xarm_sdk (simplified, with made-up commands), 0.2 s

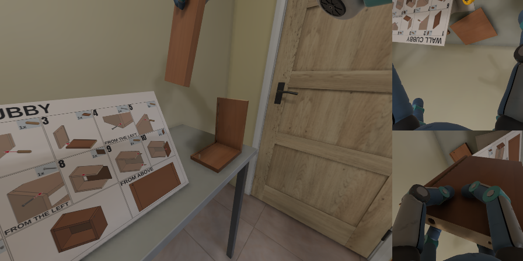R 491 -267 459, 46 17 -87, -58 81 -14, 19, tips 0 -15 122, 15 0 123, 0 18 123, -18 0 122. L 396 328 384, 38 -44 -82, -53 63 -57, 126, tips 0 83 118, 99 0 106, 0 -83 117, -95 0 109. Base. Head -35 22. Camera 152 -54 314, 76 -54 -38, -58 -81 0
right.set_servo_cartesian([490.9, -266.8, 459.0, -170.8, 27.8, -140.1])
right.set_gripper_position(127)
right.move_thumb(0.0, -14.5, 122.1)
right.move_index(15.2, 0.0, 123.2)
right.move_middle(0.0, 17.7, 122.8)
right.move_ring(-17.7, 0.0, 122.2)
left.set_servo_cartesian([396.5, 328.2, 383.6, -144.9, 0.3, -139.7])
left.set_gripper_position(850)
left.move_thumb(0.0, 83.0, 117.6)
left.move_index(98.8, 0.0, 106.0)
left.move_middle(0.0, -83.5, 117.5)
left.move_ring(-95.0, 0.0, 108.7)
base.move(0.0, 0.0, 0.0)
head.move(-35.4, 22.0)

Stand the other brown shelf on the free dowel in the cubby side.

right.set_servo_cartesian([495.9, -293.1, 457.9, -166.0, 23.4, -130.5])
right.set_gripper_position(26)
right.move_thumb(1.0, 8.5, 107.0)
right.move_index(-16.8, 7.0, 100.7)
right.move_middle(5.0, -19.3, 92.3)
right.move_ring(17.3, 8.0, 93.1)
left.set_servo_cartesian([395.9, 328.4, 383.7, -144.9, 0.3, -139.7])
left.move_thumb(0.0, 83.0, 117.1)
left.move_middle(0.0, -83.7, 117.4)
left.move_ring(-97.9, 0.0, 105.9)
